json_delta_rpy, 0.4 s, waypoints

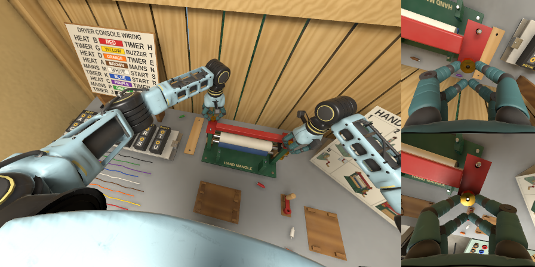R 480 -272 1019, 0 0 -100, 30 -95 0, 21, tips 18 -19 130, 19 18 131, -19 7 127, -19 -7 127. L 569 70 1018, -1 0 -100, -29 96 0, 21, tips 19 18 131, 19 -19 131, -19 -8 128, -19 8 128. Base. Camera 121 16 1550, 53 13 -84, 24 -97 0

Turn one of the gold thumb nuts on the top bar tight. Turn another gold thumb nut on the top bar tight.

{"right": {"position": {"x": -1.1, "y": 4.7, "z": -0.1}, "rotation": {"roll": 0.0, "pitch": 0.2, "yaw": -13.1}, "grip": 0.23, "thumb": {"thumb_x": -0.1, "thumb_y": -2.8, "thumb_z": 0.2}, "index": {"index_x": 0.0, "index_y": 3.4, "index_z": 0.1}, "middle": {"middle_x": 0.0, "middle_y": 2.6, "middle_z": 0.1}, "ring": {"ring_x": 0.0, "ring_y": -2.6, "ring_z": 0.1}}, "left": {"position": {"x": -0.1, "y": -4.0, "z": 0.8}, "rotation": {"roll": 0.1, "pitch": -0.2, "yaw": -12.8}, "grip": 0.23, "thumb": {"thumb_x": 0.0, "thumb_y": 2.9, "thumb_z": 0.3}, "index": {"index_x": 0.0, "index_y": -3.4, "index_z": 0.2}, "middle": {"middle_x": 0.0, "middle_y": -2.6, "middle_z": 0.0}, "ring": {"ring_x": 0.0, "ring_y": 2.5, "ring_z": -0.4}}}
